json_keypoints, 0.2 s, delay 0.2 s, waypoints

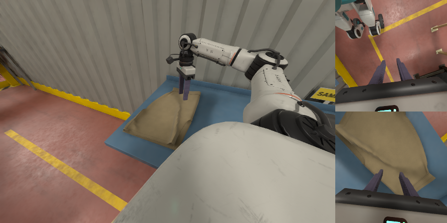R 390 -548 907, -4 3 -100, 80 -60 -5, 60. L 357 299 958, 0 0 -100, 0 100 0, 40. Base. Head -52 41. Camera 122 -66 1259, 47 -59 -66, -78 -62 0
{"right": {"points": [394.8, -551.2, 1027.0, 358.7, -523.9, 909.0, 422.2, -571.7, 905.3]}, "left": {"points": [356.7, 298.9, 1077.8, 356.7, 328.7, 957.8, 356.7, 268.7, 957.9]}, "base": [0.0, 0.0, 0.000], "head": [-0.902, 0.721]}

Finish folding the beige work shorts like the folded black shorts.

{"right": {"points": [409.7, -615.9, 1013.4, 386.2, -577.6, 895.2, 435.1, -640.4, 891.9]}, "left": {"points": [356.2, 298.4, 1077.7, 356.1, 328.2, 957.7, 356.1, 268.1, 957.8]}, "base": [0.0, 0.1, 0.000], "head": [-0.901, 0.721]}
